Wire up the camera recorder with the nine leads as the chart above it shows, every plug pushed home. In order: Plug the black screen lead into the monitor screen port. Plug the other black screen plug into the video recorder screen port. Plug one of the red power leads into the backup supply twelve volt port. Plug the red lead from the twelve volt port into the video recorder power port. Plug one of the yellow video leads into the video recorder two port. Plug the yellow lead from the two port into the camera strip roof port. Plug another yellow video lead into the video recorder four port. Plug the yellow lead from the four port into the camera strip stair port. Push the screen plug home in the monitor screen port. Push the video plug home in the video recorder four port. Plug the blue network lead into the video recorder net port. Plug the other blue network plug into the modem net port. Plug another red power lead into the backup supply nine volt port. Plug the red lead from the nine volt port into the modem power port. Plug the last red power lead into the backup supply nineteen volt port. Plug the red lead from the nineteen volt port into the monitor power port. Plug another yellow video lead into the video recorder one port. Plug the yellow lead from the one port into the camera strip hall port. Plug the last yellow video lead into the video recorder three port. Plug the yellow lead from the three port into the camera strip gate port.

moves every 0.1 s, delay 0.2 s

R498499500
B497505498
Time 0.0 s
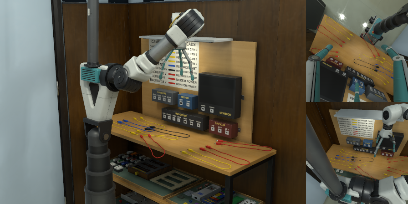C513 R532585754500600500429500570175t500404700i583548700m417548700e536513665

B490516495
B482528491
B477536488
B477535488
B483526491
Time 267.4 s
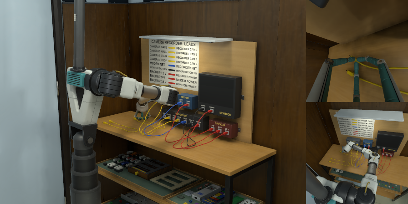C513 R479678889497571571503571429006t500486699i507502698m492502698e516611757

R493465485499509498500
R491468477498515496500
R489476471498519495500
R489483468498522494500
R490488468498523494500
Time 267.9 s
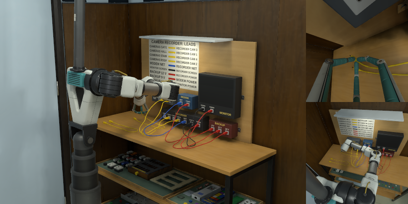C513 R477666882510571569495570429006t500487699i507502698m492502698e519603757

R492491469498523493500e486490517
R492494470497523493500e482491520
R495496470497523493500
R496499470497523494500
R499501470498523494500e478490521
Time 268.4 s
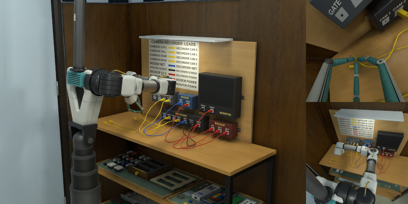C513 R476662869536571561479569431006t500487699i507502698m492502698e515600762

R501502470498523494500e478479522
R507503471498523494500e479471521
R514505472497523494500e481471518
R526507474497521494500e488472511
R535508477497518495500e497482503
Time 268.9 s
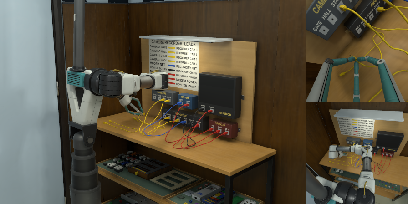C513 R480663853562568540461571441006t500487699i507502698m492502698e504591772

R542507485498511497500
R544506493499506499500
R539504503
R530502509
R519500511
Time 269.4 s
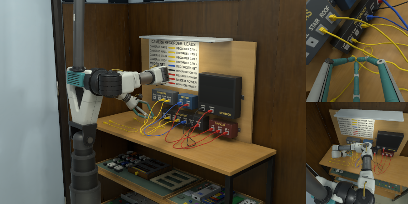C513 R499666846571566527454571446006t500487699i507502698m492502698e508586770

R510499509
R504499505
R501499503
hold
hold
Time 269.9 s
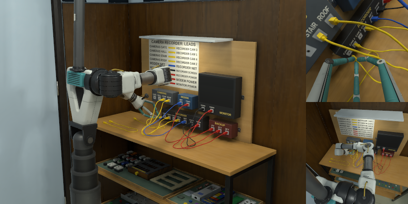C513 R504667850571566527454571446006t500487699i507502698m492502698e509586769

hold
hold
hold
hold
hold
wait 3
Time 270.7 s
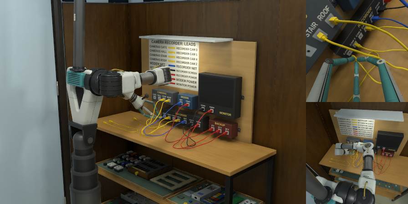C513 R504667850571566527454571446006t500487699i507502698m492502698e509586769

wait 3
R502499495503493497500
R505500491505488495500
R505500490505488495500
R502500494503492497500
R499499498
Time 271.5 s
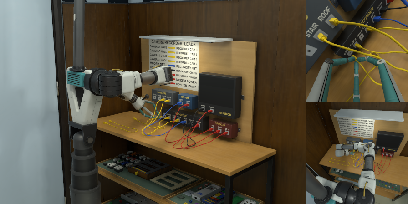C513 R505667849570563533460574446006t500487699i507502698m492502698e512585767

hold
hold
R499499500
hold
hold
R499499500500499499500
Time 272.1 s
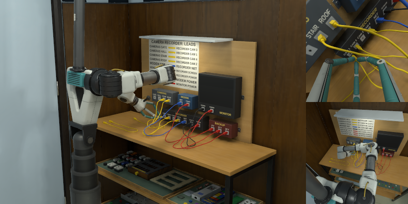C513 R506666848569560540466576445006t500487699i507502698m492502698e515584764

R500500500501497499500
R503499503
R507499506500499500500
R510496512495501504500
R512493515490501508500
R514490517492501507500
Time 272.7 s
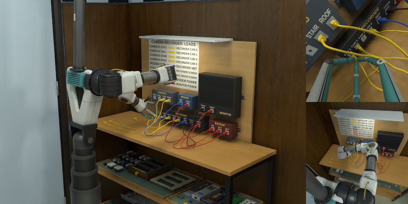C513 R508667849569560541467576444006t500487699i507503698m492502698e515584763

R515490517
R512493513499500501500i492494497m509494497
Ri492489496m509490496
R507497506
Ri493492497m509491496
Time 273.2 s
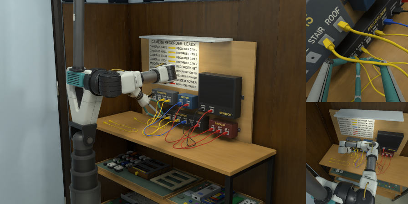C513 R511664854564569535461568438013t500487699i507511699m493510699e516582763

hold
hold
hold
R503500501i503495501m496496501
R500502498i504495501m495495501
R497503495i505494501m494494501
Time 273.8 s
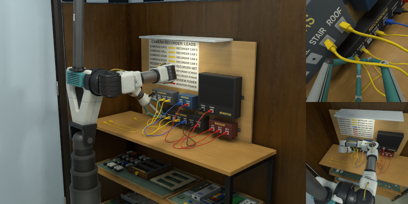C513 R511664854563569535460567438015t500487699i508513699m493512699e516582763

R492502493i505493501m496495500
R485495489i503494500m500499500
R477488487i500499500m501501500
R469482488500498500500i498501500e496487504
R463481491500495501500i498502500
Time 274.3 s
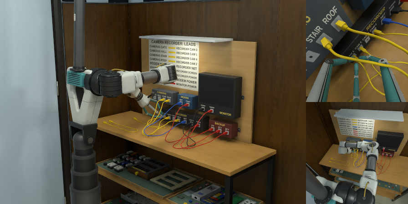C513 R508664851564568535461568438015t500487699i514504700m487505700e516582763

R462483496500488502500
R465486500500482504500
R471490504501479505500
R475493507501478505500
R478495509501477505500
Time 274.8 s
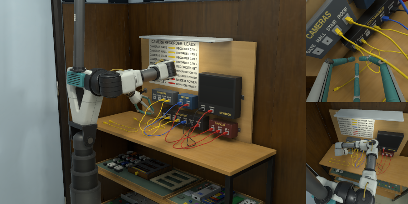C513 R493658850555570545469568433014t500487699i512506700m488506700e517576762

R479496510501477505500
R481498512501477505500
R483499513501477505500e515501481
R484500515501476505500
R485500516501476505500
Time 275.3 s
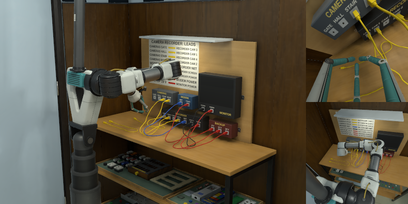C513 R482656855531573561489567426014t500487699i512506700m488506700e523576754

R486503517501476505500
R487504518501477505500
R489507519501477506500
R490509520501477506500
R495514521501476506500
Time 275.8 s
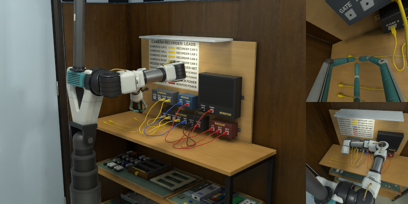C513 R474658863502573568511567427014t500487699i512506700m488506700e528579749

R499519521502477505500
R503522520502480504500
R504524517502484504500
R503519512502489503500
R502514507
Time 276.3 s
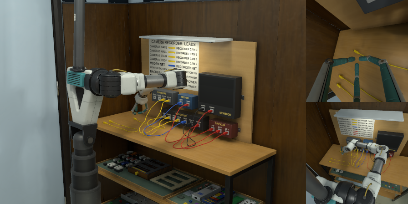C513 R471666872474572564529569434014t500487699i512506700m488506700e528594748

R500507503
R499503501
hold
hold
hold
